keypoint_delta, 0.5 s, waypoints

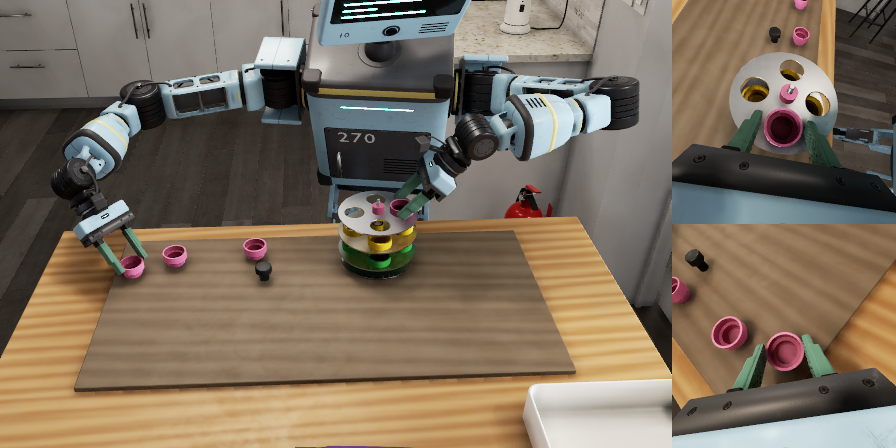R -442 874 1126, 54 75 -39, -60 2 -80, 50. L 134 767 1177, -67 75 -1, -3 -1 100, 59. Base. Camera 920, 0 57 82, 100 1 0

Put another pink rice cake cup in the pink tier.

R524478499500499503510499507 L503482500500500495500500504 B500500500
